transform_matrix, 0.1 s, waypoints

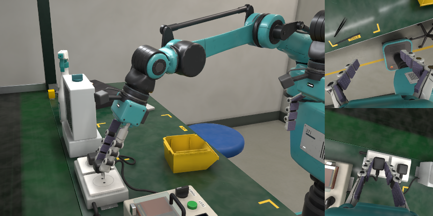R 864 87 97, 44 3 -90, 9 -100 1, 34. L 417 246 163, 0 0 -100, 0 -100 0, 116. Camera 953 758 478, -31 -89 -35, -95 32 3
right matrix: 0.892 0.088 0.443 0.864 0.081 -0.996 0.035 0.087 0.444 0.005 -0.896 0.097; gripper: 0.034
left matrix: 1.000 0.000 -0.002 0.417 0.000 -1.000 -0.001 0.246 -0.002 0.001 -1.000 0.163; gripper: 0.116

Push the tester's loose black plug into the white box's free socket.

right matrix: 0.893 0.095 0.441 0.863 0.087 -0.995 0.037 0.087 0.442 0.005 -0.897 0.097; gripper: 0.000
left matrix: 1.000 0.000 -0.001 0.418 0.000 -1.000 0.000 0.245 -0.001 0.000 -1.000 0.163
